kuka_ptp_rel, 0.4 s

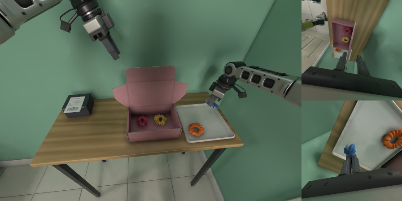R joints 72 51 -83 61 88 -72 -35, 545 -394 73, 10 9 -99, -69 72 0, 6. L joints 102 11 -83 43 110 -93 -57, 581 49 348, -1 -38 -93, 100 -4 0, 30. Torso joints 448. Base. Camera 122 -12 527, 73 -11 -68, -14 -99 0

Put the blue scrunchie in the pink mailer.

R: PTP_REL {A1 0.89, A2 0.70, A3 0.54, A4 1.01, A5 -0.13, A6 -1.41, A7 0.35}
R: GRIP(6.8)
L: PTP_REL {A1 -0.01, A2 0.03, A3 0.00, A4 0.07, A5 0.00, A6 0.02, A7 0.03}
